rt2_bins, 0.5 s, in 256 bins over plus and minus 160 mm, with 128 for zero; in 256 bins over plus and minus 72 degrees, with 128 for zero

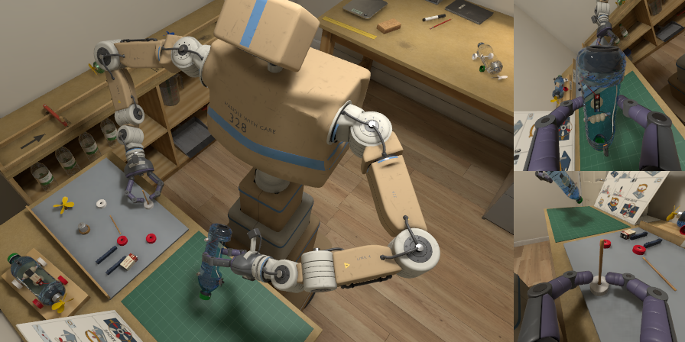R 342 -264 35, 55 75 -37, 80 -59 0, 16, tips 0 -17 130, 0 16 131. L 407 75 162, 5 -88 -46, -75 27 -61, 45, tips 0 33 145, 0 -29 146. Base. Camera 710 410 1087, -50 -34 -79, -56 83 0

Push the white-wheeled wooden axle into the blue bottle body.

0 128 128 128 128 128 128 243 128 133 128 128 124 128 128 128 128 128 128 128 194 128 128 128 128 128 128 128 128 128
